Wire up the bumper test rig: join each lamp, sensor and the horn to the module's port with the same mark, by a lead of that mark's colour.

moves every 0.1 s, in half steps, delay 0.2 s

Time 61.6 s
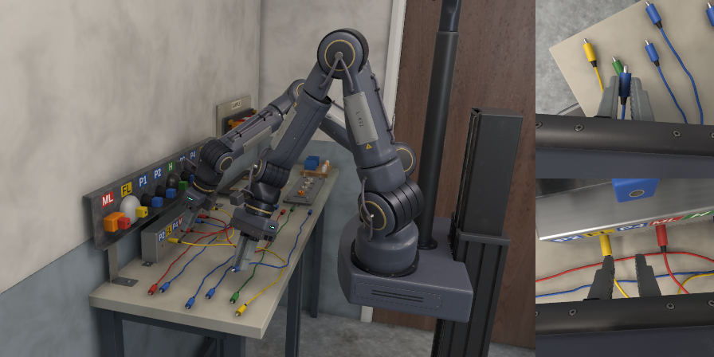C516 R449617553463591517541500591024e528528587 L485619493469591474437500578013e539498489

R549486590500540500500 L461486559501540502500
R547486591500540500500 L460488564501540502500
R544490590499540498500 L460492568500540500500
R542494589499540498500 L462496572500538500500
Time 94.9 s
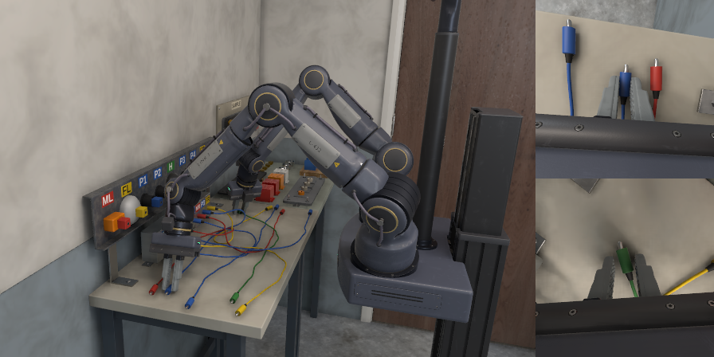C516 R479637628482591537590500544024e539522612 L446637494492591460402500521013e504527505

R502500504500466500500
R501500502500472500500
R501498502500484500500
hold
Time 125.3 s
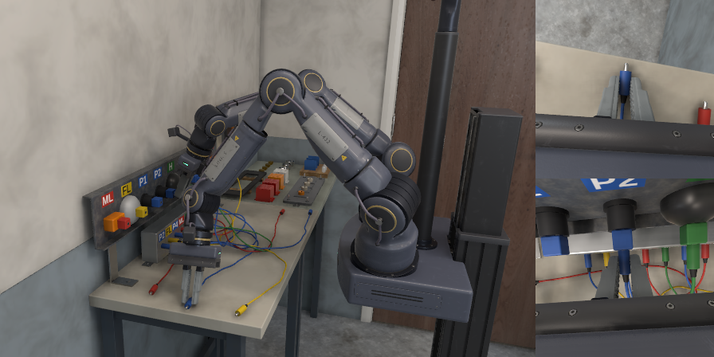C516 R442597554461591511527500596013e530525587 L460637480493591460401500517013e510519503

L501448506500512500500
L499432512500524500500
L497424517500534500500
R503496501 L497428517500538500500
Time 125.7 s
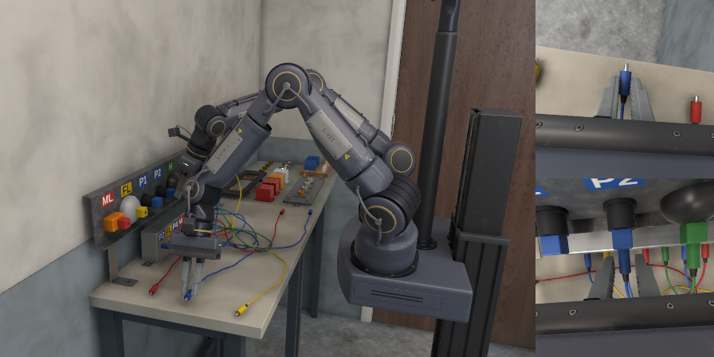C516 R442597554461591511527500596024e530525587 L460628481490591461403500525013e515513499

R509486500 L495434518500538500500
R522472499 L496436520500538500500
R544462511500506500500 L497438523500540500500
R568460529500514500500 L496442526500540500500
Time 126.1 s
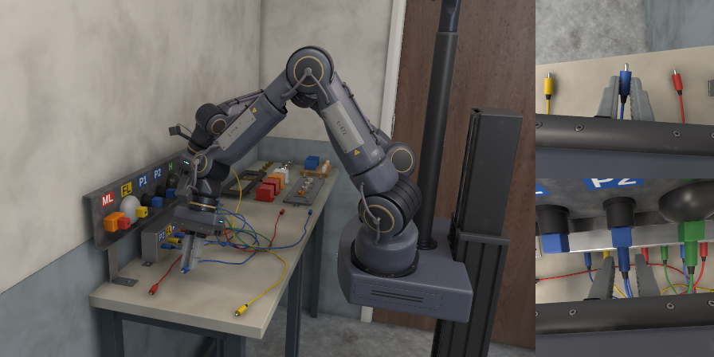C516 R444595554461591511527500596024e532523588 L458613484479591465414500551013e525505492

R582478556500522500500 L496448530500540500500
R585502572500526500500 L497454532500538500500
R585516583500528500500 L497462537500538500500
R588516584500530500500 L496464541500538500500
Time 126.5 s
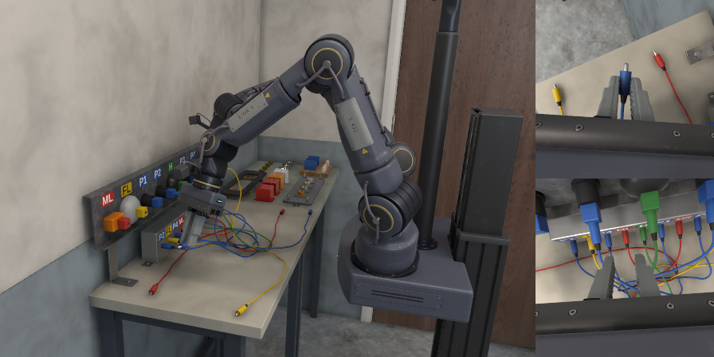C516 R459591563463591516540500592024e543512594 L457603490471592473432500573013e533501485

R588514584500530500500 L497468543501538502500
R588514585500530500500e558472537 L498472545501540502500
R587514582499530498500 L499476547500540500500
R587516582499530498500 L497478552500540500500
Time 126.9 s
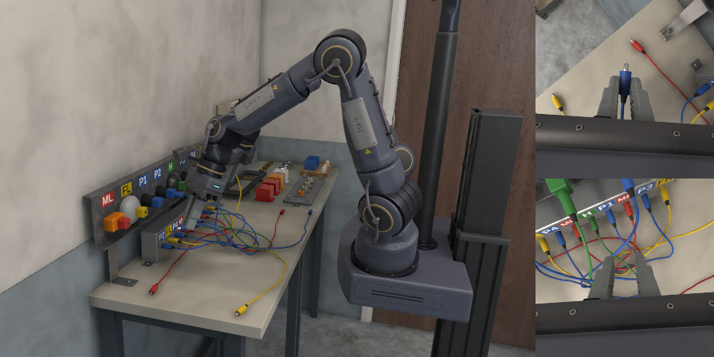C516 R477594581466591524558501581024e557504602 L456596499464591482455500589013e537499481

R588518584502532499500 L498482554500540500500
R589520581502532499500 L498484555500538500500
R589524576500536500500 L500490559500538500500
R591528576499538498500 L500494568500540500500
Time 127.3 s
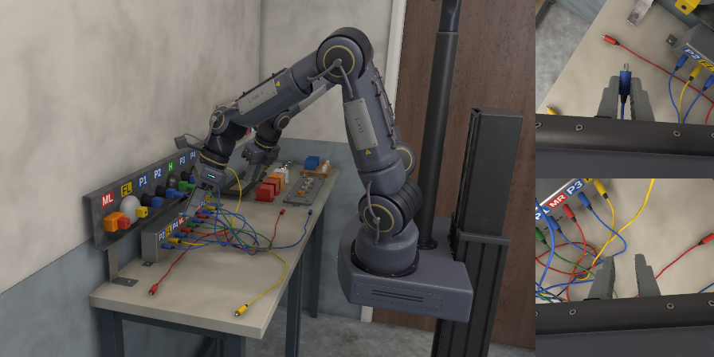C516 R494598598472591530575500567024e569500607 L456593510460591493482500598013e537499480

R586530569499538498500 L497502571501540502500
R582534566502540499500 L490510575503538501500
R579536559502540499500 L470518566502534499500
R575538550500540500500 L451520552500530500500
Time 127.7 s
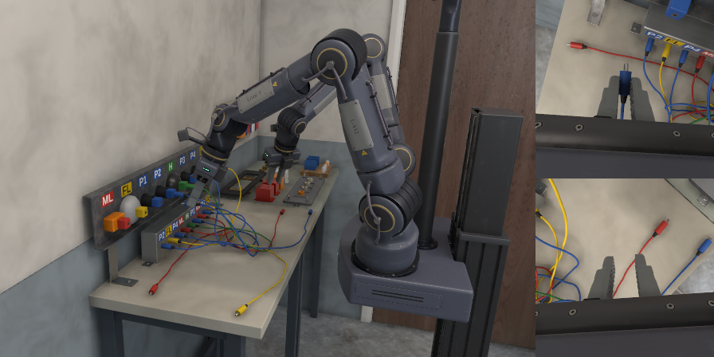C516 R513605613482591536590500543024e578498610 L454593525459591504511500599013e533500482

R570540543500540500500 L453518532500520500500
R567542538500540500500 L468512516501510502500
R566544534502540499500 L483504506501504502500
R559544529502540499500
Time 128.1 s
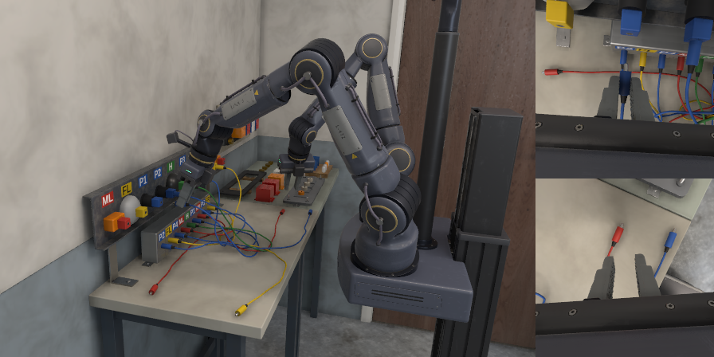C516 R527613622494592540599500515024e578498611 L445597533461591511526500597013e524505486

R554546522500540500500
R549544517500538500500 L504498498500500500500
R541536513500530500500
R527522507500518500500
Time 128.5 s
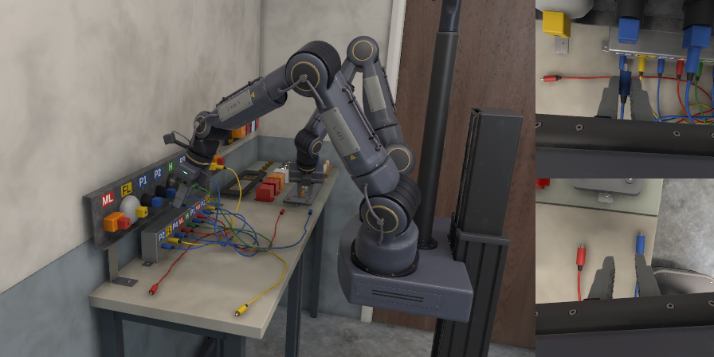C516 R539623628505591540599500486024e572500612 L445597533461591511527500596013e524506486

R514510502500510500500
hold
hold
hold
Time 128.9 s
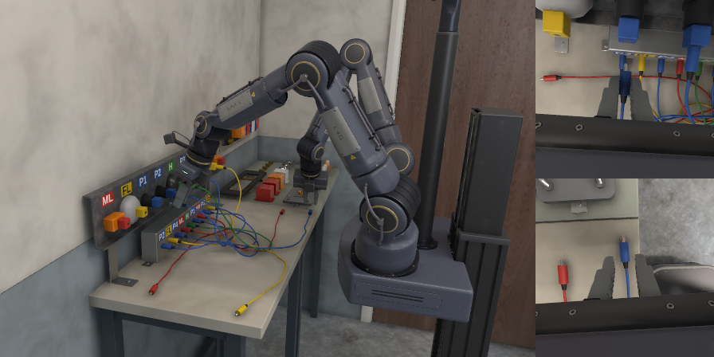C516 R542626629509591540597500477024e569502612 L445597533461591511527500596013e524506486

hold
hold
hold
R499498498
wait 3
R505508506 L484500503
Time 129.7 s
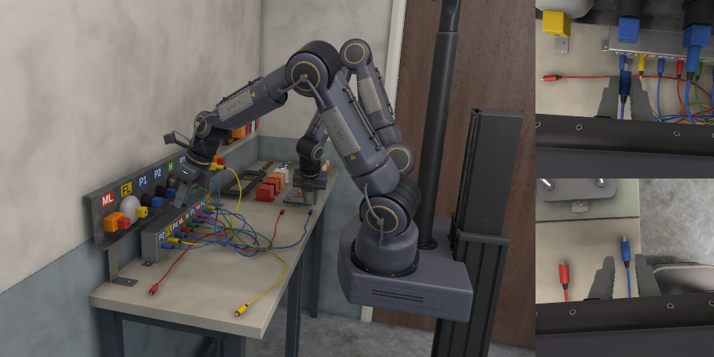C516 R542626629509591540597500477024e569502612 L445597533461591511527500596013e524506486

R506518513500498500500 L468500508
R504534514 L467500510
R503544512500498500500e451526509 L477498508
R505540506500498500500 L484498503
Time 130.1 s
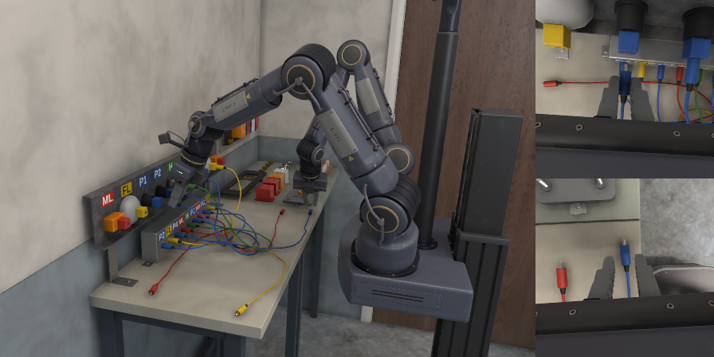C516 R542630631509591540598500478024e565503612 L440597534461591511527500596013e520508488

R504528500 L485498505
R502514499 L478498505
R500506500500500500476 L476498506
L476498506
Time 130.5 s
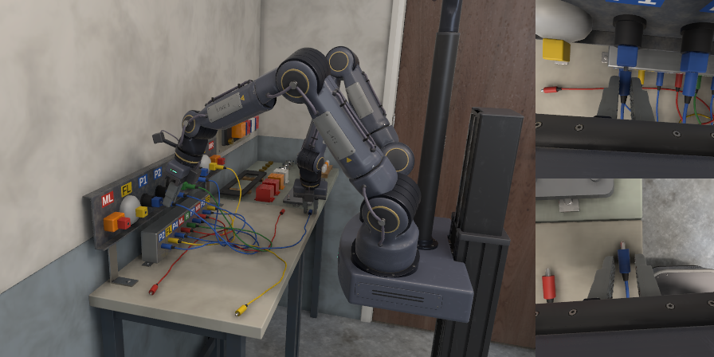C516 R543636631509591540598500479024e557507613 L437597535462592510527500596013e518510489

hold
L493498503
L502498499
L504498498
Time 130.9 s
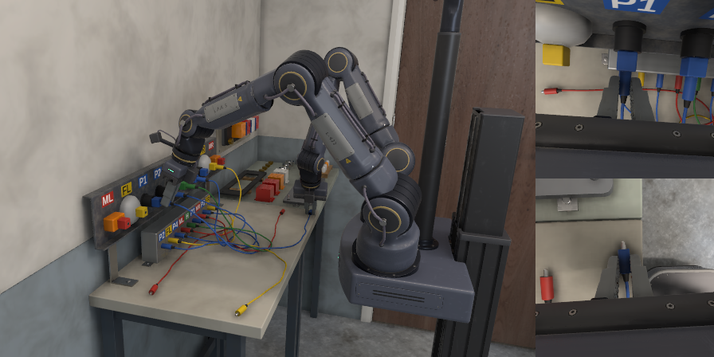C516 R543637631509591540598500479013e557508613 L436597535463592510527500596013e517511489

L504498500
hold
hold
hold
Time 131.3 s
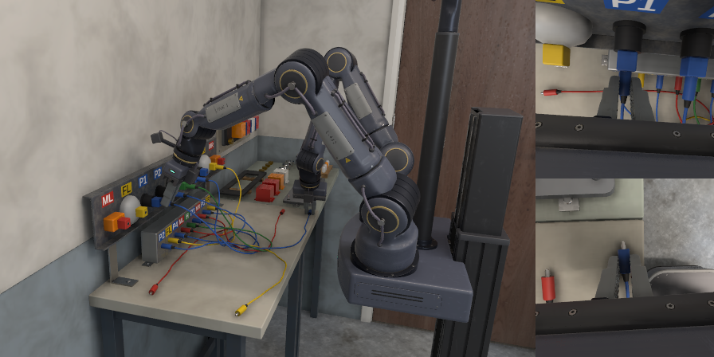C516 R542637632509591540598500479013e557508613 L437597535461591511526500596013e518510489

hold
R504500498
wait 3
R503488501 L504498500500500500511
R500472500500498500500
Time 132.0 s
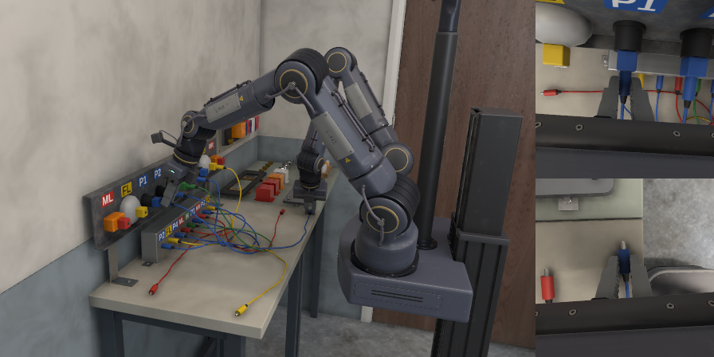C516 R542637631509591540598500479013e557508613 L437597535461591511526500596013e518509489

R490448498500488500500
R476428495500476500500
R467420495500466500500
R462424493500462500500 L501498497
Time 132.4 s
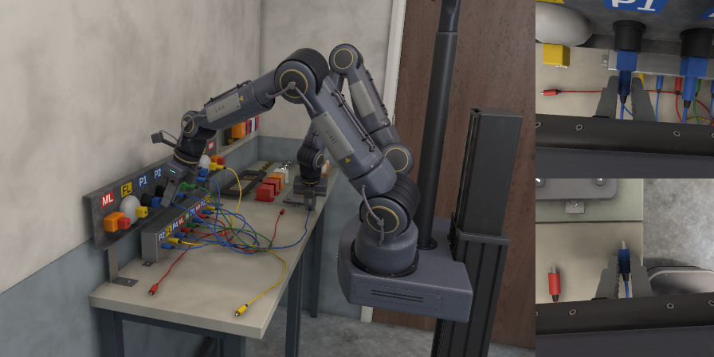C516 R541629631507591540599500485013e569502613 L437597535461591511526500596024e519509489

R459426492500460500500 L506486495
R458430490500460500500 L517474490
R456436489500460500500 L529464476500490500500
R452442486500460500500 L534466459500478500500
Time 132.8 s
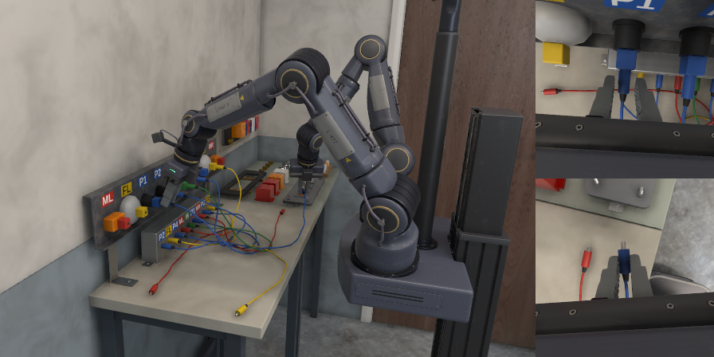C516 R533613630495591540599500512013e585498613 L438595535461591511526500596024e520508488

R446450482500460500500 L529486448500468500500
R443456480501460502500 L518510442500462500503
R437462478501460502500 L512522438500458500500
R437466476500460500500 L510522439500458500500
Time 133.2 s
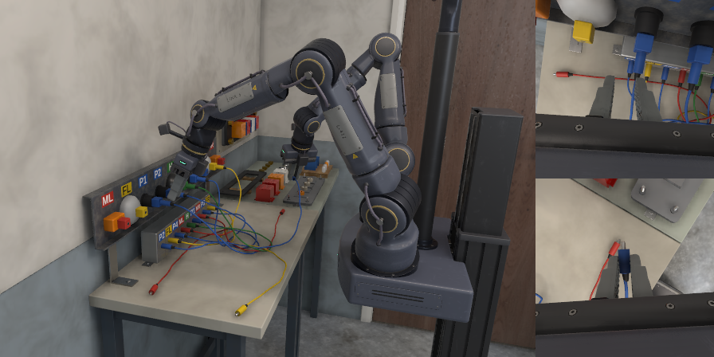C516 R522602627484591537592500540013e590497613 L443591526460591504510500599024e527504486

R436470474500460500500 L511522442500458500500
R433474473500460500500 L510524443500458500500
R429478468500460500500 L507526447500458500500
R427482465500460500500 L505530452500460500500
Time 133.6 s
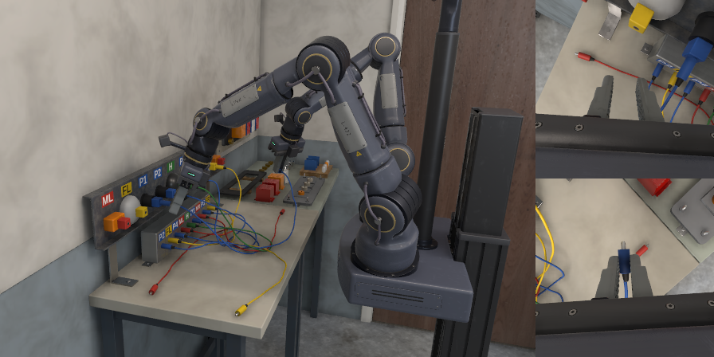C516 R509595622474591531577500564013e587497613 L445596514460591492480500598027e529503487

R424488462499460503500 L502532460498460501500
R420494459499460503500 L500534465498460501500
R412502456500460500500 L497536469500458500500e469520525
R404510457500462500500 L495540469500458500500
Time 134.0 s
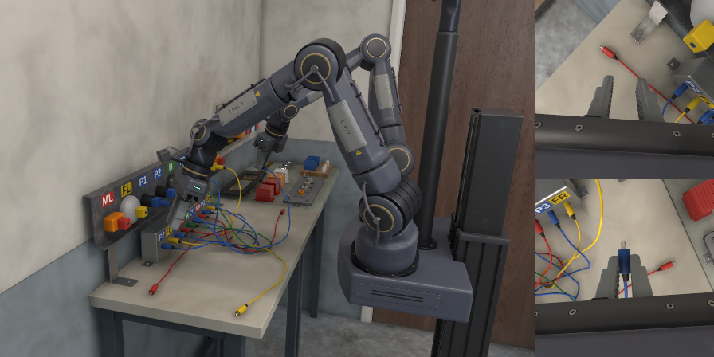C516 R493592615466591523555500583013e578499613 L445603505464591481452500588027e526505493

R406518472500468500500 L492544473500458500500
R418520493499474503500 L489542481500460500500
R440516503499482503500 L491544484500460500500
R464510507501490502500 L489546485500460500500
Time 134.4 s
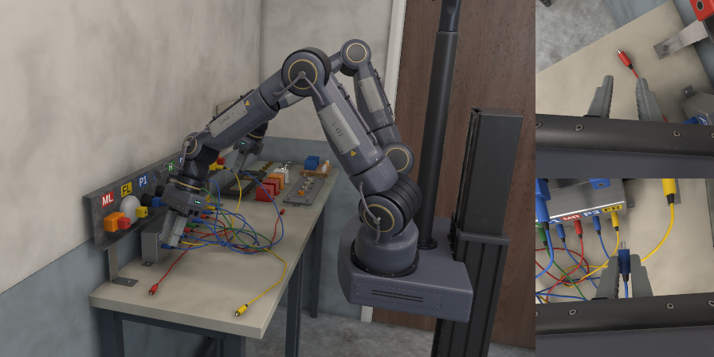C516 R473595608462592514533500594013e562505614 L444612499472591471428500570027e519510498

R484504503 L488548488500460500500
L486546489500462500500
L489536494500470500500
L492524497500480500500
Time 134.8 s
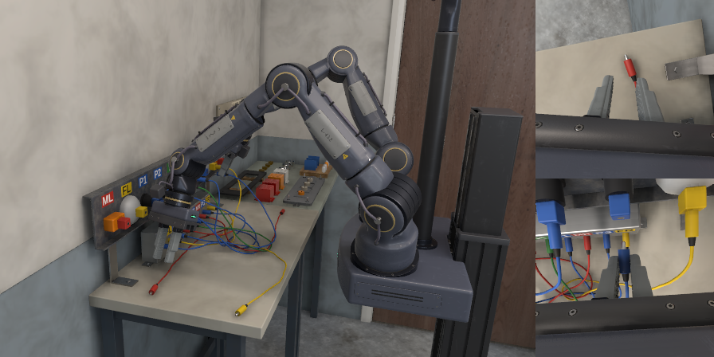C516 R466597609461591511526500596013e558508615 L441622496482591464411500546027e510519505

L497512499
hold
hold
hold
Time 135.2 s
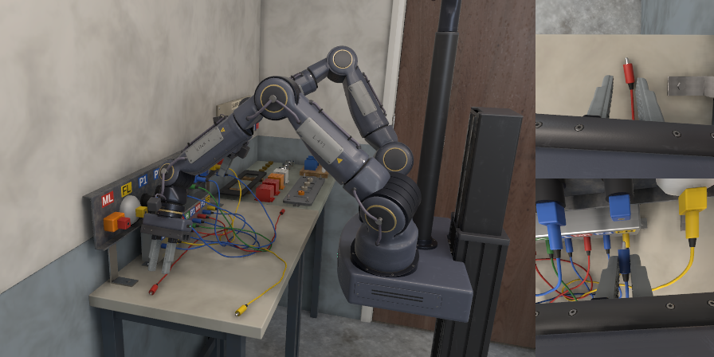C516 R466597609461591511526500596013e558508615 L439626496486591462406500535027e507523507

hold
R485498505 L498506496500498500506
R467498510 L496518491
R467500508 L493534485498498501500
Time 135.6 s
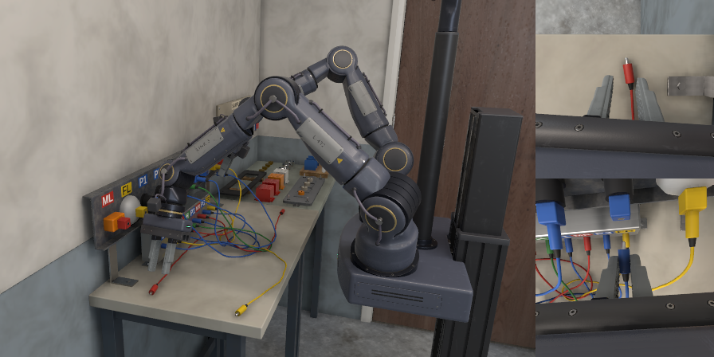C516 R465597609461591511527500596013e557508615 L439627495486592462406500535027e507523506

R478498505 L493544484498498501500
R485498505 L495540489
R485498505 L500524496
R481498506 L502512499
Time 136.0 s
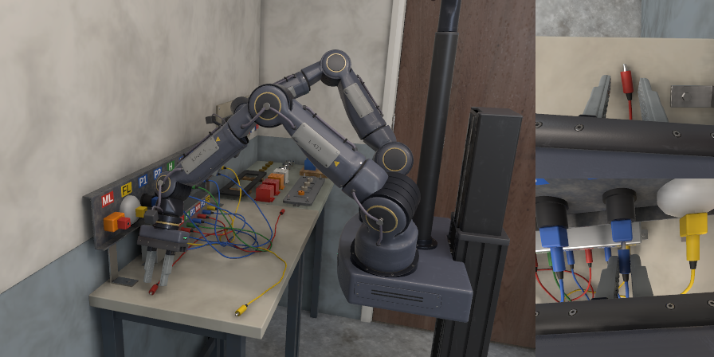C516 R459597611461592511527500596013e553511615 L437635493487591461406500533033e503528507

R477498508 L500506500500500500467
R477498508
hold
R495498502
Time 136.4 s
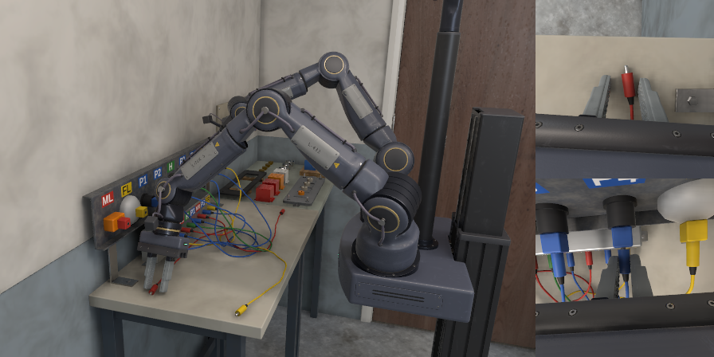C516 R458597611463592511527500596013e551513615 L437636493486591461406500533033e502530508

R503498501
R504498500 L502500499
hold
R504498498
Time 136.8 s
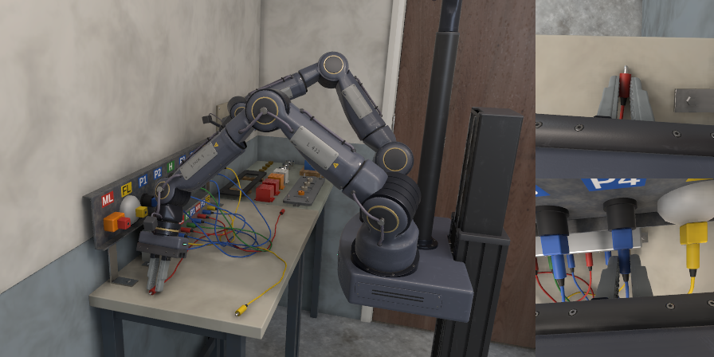C516 R458597611461592511526500596013e552512615 L437636493487591461406501533012e502530508

hold
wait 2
R504498498500500500511 L502488499
L504474498500502500500
L506448499501512502500
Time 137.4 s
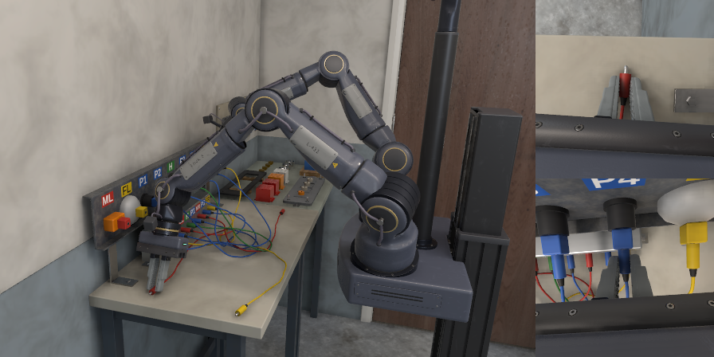C516 R458597611461591511526500596013e552512615 L437636493487591461406500533012e503529507

L510428498500522500500
L514418496500532500500
R503496501 L518424496500536500500
R508486499 L518426496500540500500
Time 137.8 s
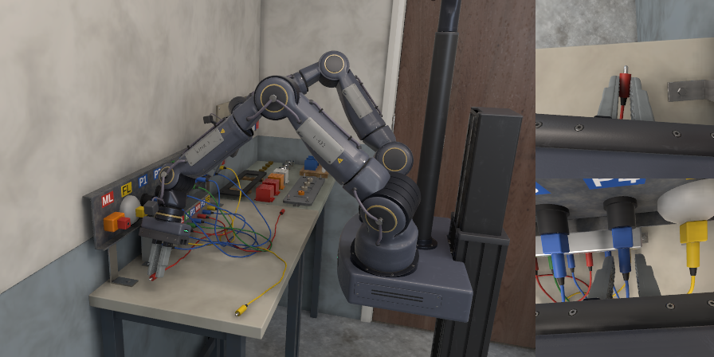C516 R458597611461591511526500596024e552512615 L439623492481591464411500546012e510519503

R521474497500502500500 L516430497500540500500
R541464499500510500500 L514436496500538500500
R559464504500520500500 L512442497500538500500
R567482514500530500500 L510448498500538500500
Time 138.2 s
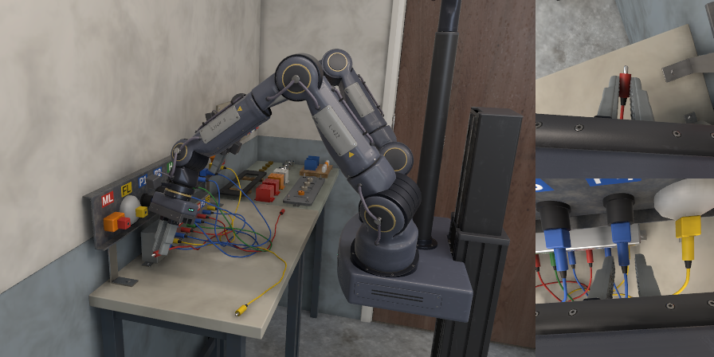C516 R462593611461591512529500596024e556509615 L442609492471591471428500569012e520508494

R565506523500536500500 L510454498500538500500
R561520528500538500500 L508462499499538498500
R562522527500540500500e524490496 L506464499500538500500
R562520527500540500500 L506470499500538500500
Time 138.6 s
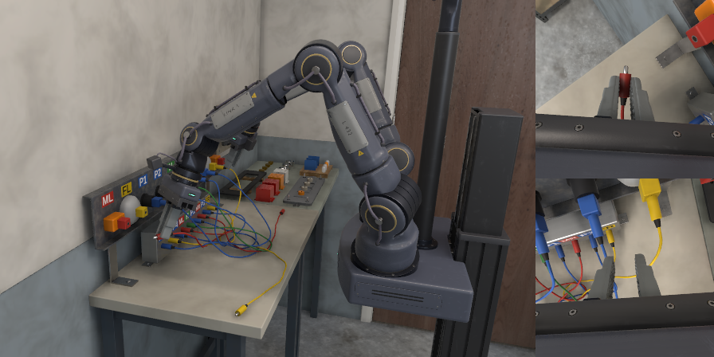C516 R475593615465591521551500586024e565503612 L443599491465591480450500587012e528503485

R565520528500540500500 L506472499500538500500
R562522525500540500500 L504476500500540500500
R556524523500540500500 L504482500500538500500
R552528518500540500500 L504486500500538500500
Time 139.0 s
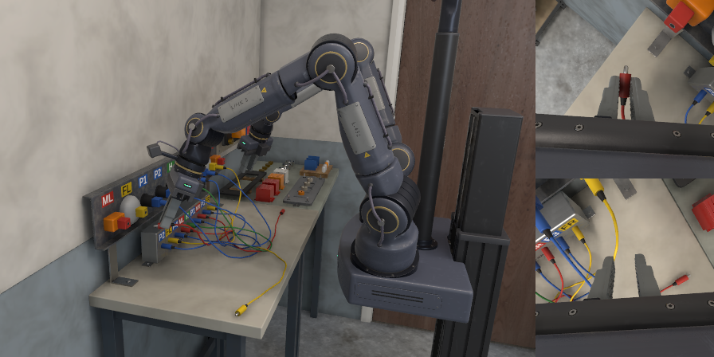C516 R488597621472591530574500568024e570501611 L444594491460591490476500597012e533502477

R551530517500540500500 L503492501500538500500
R549532516500540500500 L499498503500540500500
R546534515501540497500 L491508504502540499500
R542536512499540498500 L469516509502536499500
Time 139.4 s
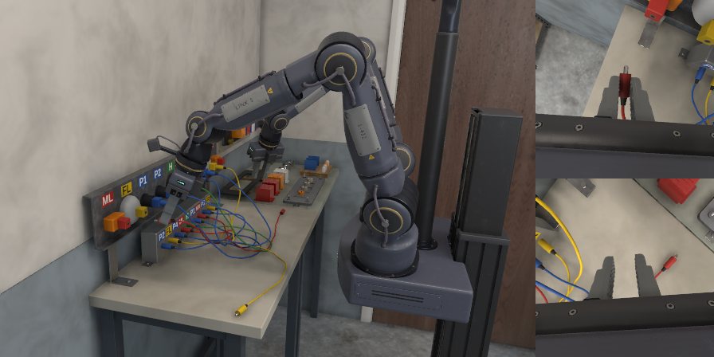C516 R498604624482591536590501544024e570501609 L444592492459591501504500600012e535502471

R544538511500540500500 L450524516500532500500
R539538509500538500500 L454518514498520501500
R538540507500540500500 L467512510501510502500
R537540505500540500500 L485502505501504502500
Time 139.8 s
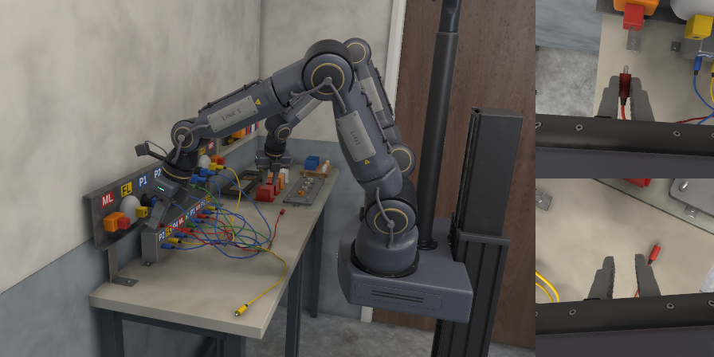C516 R507612627493591540599500517024e565502607 L436596494461592510525500597012e526507470

R535542504500540500500
R532544503500540500500 L503498501
R529544502500538500500
R522534501500528500500
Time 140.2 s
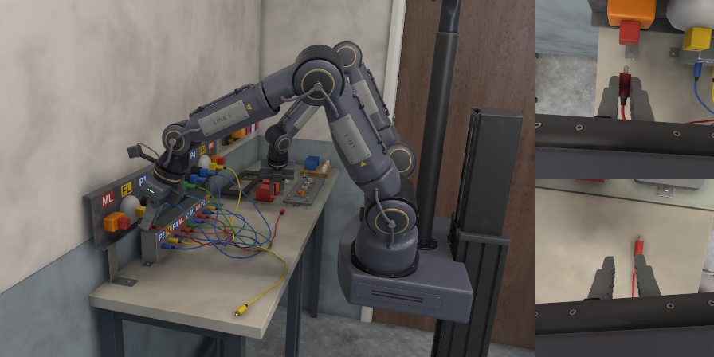C516 R514621628505591540599500487024e558505605 L434597495461591511527500596012e524508470

R516522502500518500500
R509510500500510500500
hold
hold
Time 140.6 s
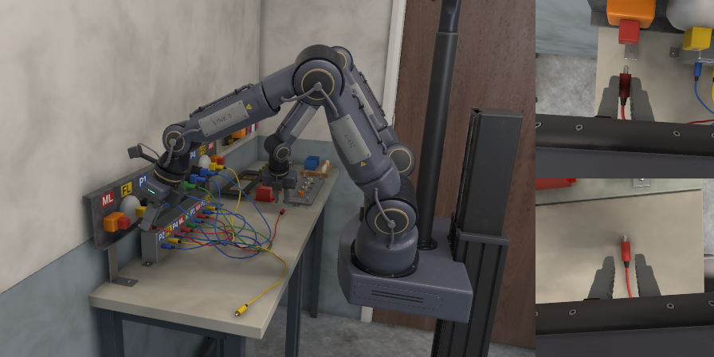C516 R517626628511591539596500472024e553507604 L434597495461591511527500596012e524508470

R502500499
hold
R503504503 L492498501
R506510508 L473498508
R506526513 L465498511
R505540515 L474498510
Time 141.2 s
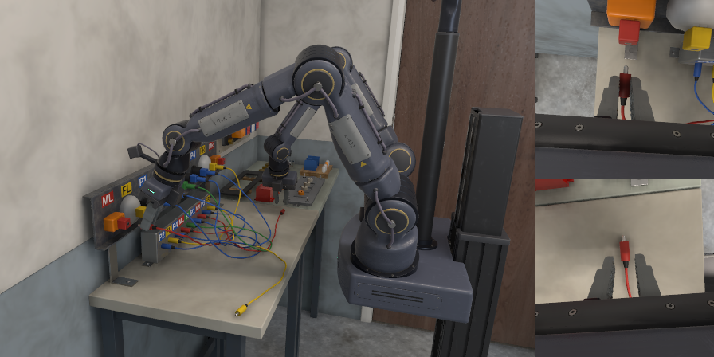C516 R517627628511591539596500472024e552508604 L432597495461591511527500596012e522509470

R505542511 L483498506
R504532505 L485498505
R502520499 L483498506
R500510500 L478498505
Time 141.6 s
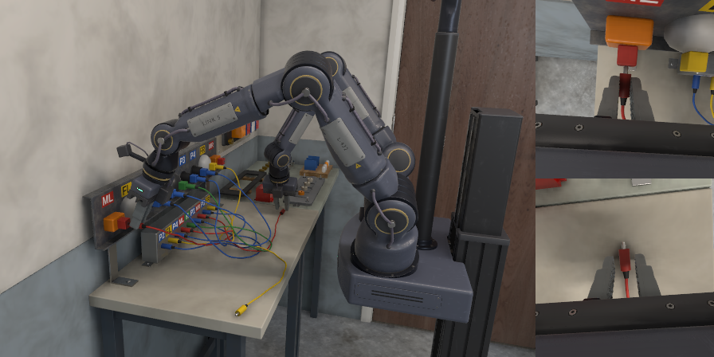C516 R518635630512591539596500472024e546512604 L427597497461592511527500596012e519511472

R500504500500498500476 L476498506
L480498504
R500500500500500500500 L488498503
L498498501
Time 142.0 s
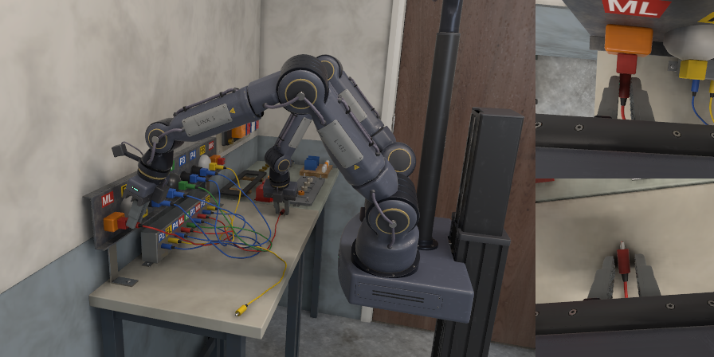C516 R518637630511591539596500473024e545513604 L425597497463592510527500596012e516513473

R500500500 L504498498
hold
L504498500
hold
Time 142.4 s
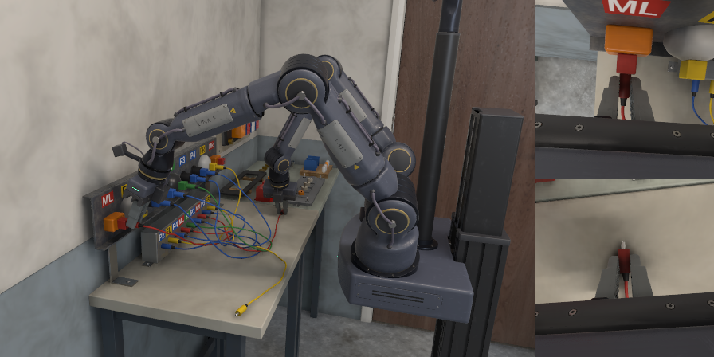C516 R518637630512591539596500472013e545513604 L425597497461592511527500596012e518512472

hold
hold
R503488501e511494510 L504498500500500500512
R501470502500496500500
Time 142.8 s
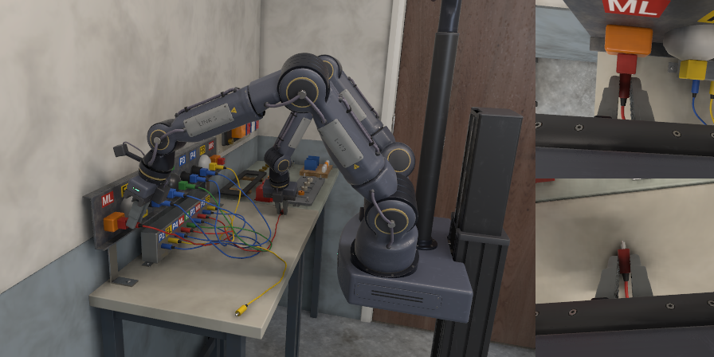C516 R518637630512591539596500472013e545513604 L425597497461591511527500596012e518512472

R495446504500486500500
R489428505500474500500
R485422505500466500500
R483426506500462500500 L502496499
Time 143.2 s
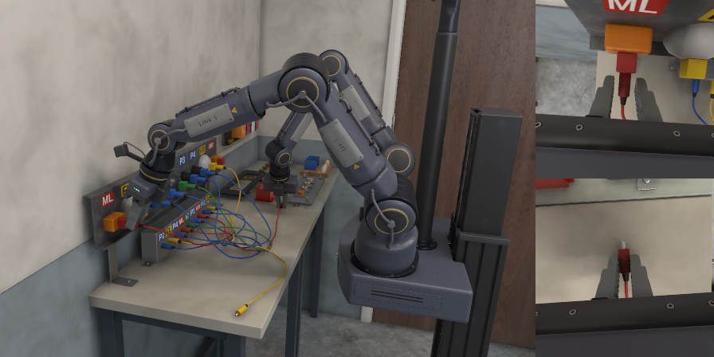C516 R516627631507591540598500482013e554507606 L426597497461591511527500596024e518512472

R482428508500460500500 L507488497
R481432511500460500500 L517476494
R479436512500460500500 L542464490500492500500
R478444510500460500500 L563462483500484500500
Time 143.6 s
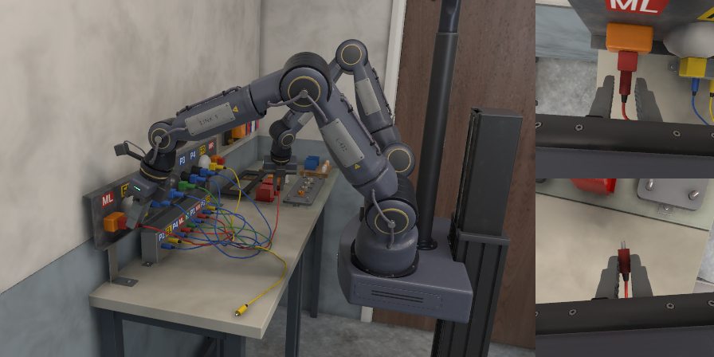C516 R512612633496591540599500511013e569501609 L427595496461591511527500596024e520510472

R478450510500460500500 L573480478500474500500
R476456511500460500500 L574506476500466500500
R473462512500460500500 L574522476500462500500
R471466513501460502500 L574524476500462500500
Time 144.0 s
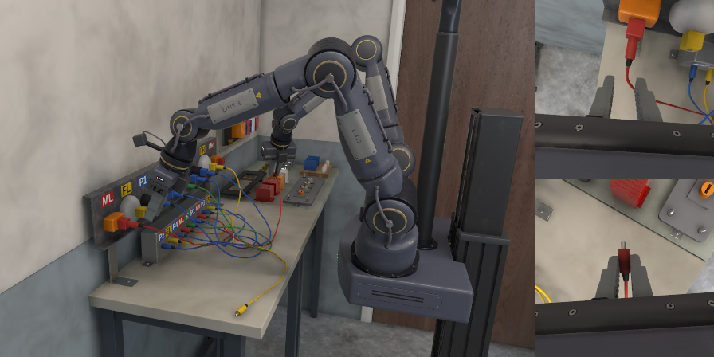C516 R507601635485591537592500539013e578499612 L441591492459591504510500600024e532503471

R471472513501460502500 L575524477500462500500
R471474513500458500500 L574524476499462498500
R471478513500460500500 L571526477499462498500
R469480514498460501500 L567530479500460500500
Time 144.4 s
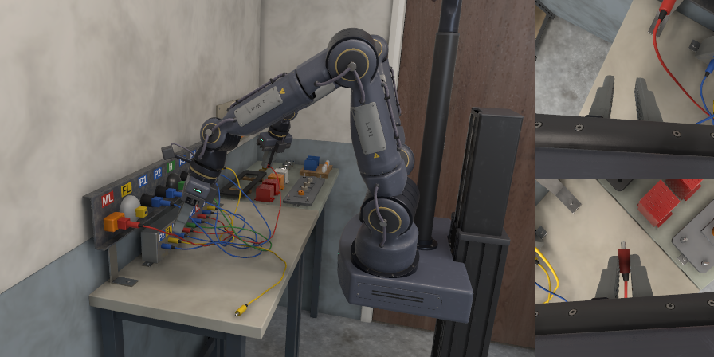C516 R501595637474591532577500564013e582499614 L456596487460591493483500598024e541499471

R469486514500460500500 L564532480500462500500
R465492515500458500500 L562536481500462500500
R460502518501458502500 L557538481500462500500e497498508
R454508520501460502500 L554540483500460500500
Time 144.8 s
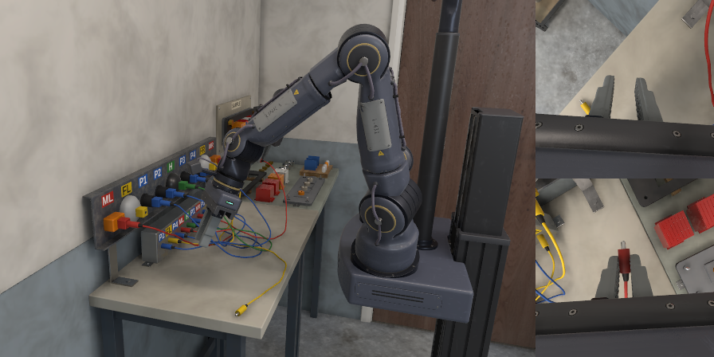C516 R494592641467592522555500583013e581500617 L469603483463591482456500590024e545497473

R442516522500464500500 L552542483500460500500
R432522524500468500500 L551546486500462500500
R443520519500478500500 L548546485502462499500
R463512510501488502500 L546548486502462499500
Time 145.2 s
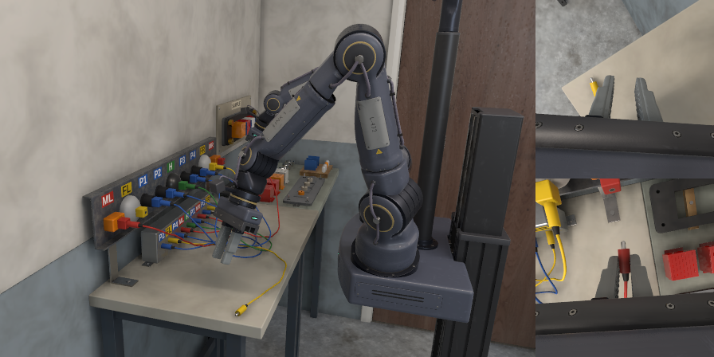C516 R482595645462592513532500595013e572506624 L480612480469591473433500575024e542497477

R484502503 L544548485500462500500
L541548488500464500500
L531536491500472500500
L521526493500480500500
